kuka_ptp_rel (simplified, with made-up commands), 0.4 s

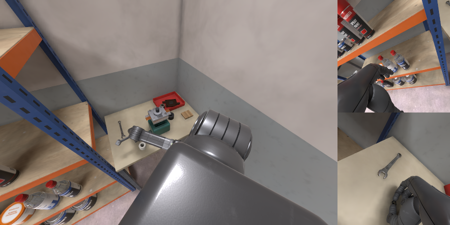R joints 5 17 -13 93 -6 -65 42, 453 -284 -1, 0 0 -100, 91 -42 0, 2, tips 18 34 106, 18 58 108, 7 45 64, -10 42 58, -21 41 52. L joints -11 6 -3 136 5 -87 3, 330 199 142, 0 0 -100, -100 8 0, 96, tips 15 12 123, 21 -106 124, 4 -106 125, -13 -107 122, -28 -104 102. Torso joints 386. Base. Head -58 47. Camera 32 -68 717, 36 -57 -74, -85 -53 0

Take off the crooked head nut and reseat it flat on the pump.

R: PTP_REL {A1 0.19, A2 0.28, A3 0.24, A4 1.79, A5 0.70, A6 -1.84, A7 -0.71}
R: GRIP(0.0)
